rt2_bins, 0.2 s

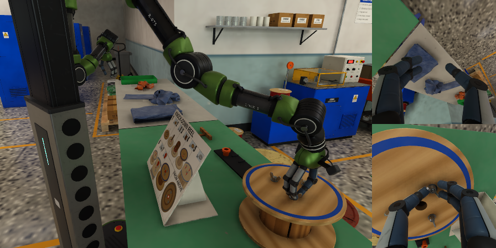R 220 -782 964, -20 10 -97, -87 43 22, 16, tips 0 -17 146, 12 15 147, -12 16 147. L 365 421 1156, 21 15 -97, -20 97 11, 46, tips 0 32 146, 12 -31 146, -12 -31 146. Base. Camera -415 -905 1385, 70 61 -36, 66 -75 1

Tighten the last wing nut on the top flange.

0 128 128 128 128 128 128 232 128 128 128 128 128 128 128 130 129 128 128 128 128 128 128 162 128 128 128 128 128 128 128 128 128 128 128 128
